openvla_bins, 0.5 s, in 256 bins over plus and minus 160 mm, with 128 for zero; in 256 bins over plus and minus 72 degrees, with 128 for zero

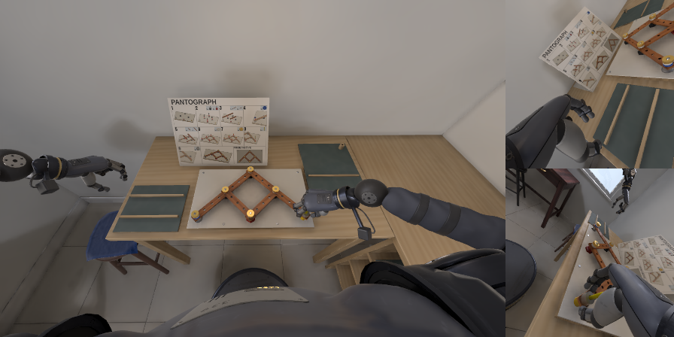R 191 162 599, -6 53 84, -99 -17 4, 33, tips 14 23 124, 23 70 126, 6 71 125, -10 40 65, -22 40 57. L -475 48 578, 0 60 80, -56 66 -50, 41, tips 15 -19 124, 24 -75 125, 6 -75 125, -10 -40 65, -21 -39 59. Base. Head -9 53. Camera 641, 0 -61 -80

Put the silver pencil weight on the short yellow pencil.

127 115 113 128 128 128 94 129 126 128 128 130 128 128 129 128 128 128 129 129 127 130 128 128 128 128 128 128 110 128 128 128 128 128 128 128 128 128 128 128 128 128 128 128 128 128 128 128 128
